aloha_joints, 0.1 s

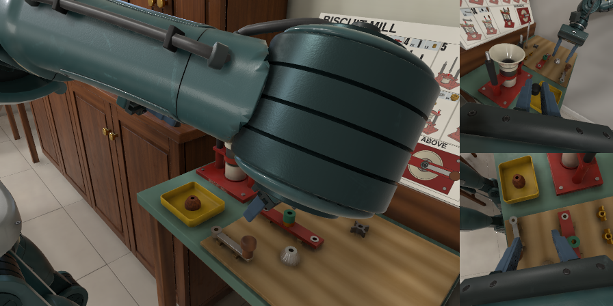R joints 58 81 -85 106 -71 54 -75, 365 -319 91, 3 50 -87, 100 -6 0, 56. L joints 47 42 -76 121 -130 26 6, 386 -39 179, 28 -86 -42, -95 -32 1, 17. Torso joints 459. Base. Camera -46 -604 466, 66 59 -47, 68 -73 3
[0.818, 0.741, -1.334, 2.110, -2.271, 0.460, 0.104, 0.15, 1.009, 1.408, -1.485, 1.850, -1.245, 0.942, -1.309, 0.50, 0.459, 0.000, 0.000, 0.000]

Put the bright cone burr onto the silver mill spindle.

[0.818, 0.741, -1.334, 2.109, -2.271, 0.460, 0.104, 0.00, 0.970, 1.423, -1.476, 1.706, -1.150, 0.984, -1.494, 0.50, 0.459, 0.000, 0.000, 0.000]
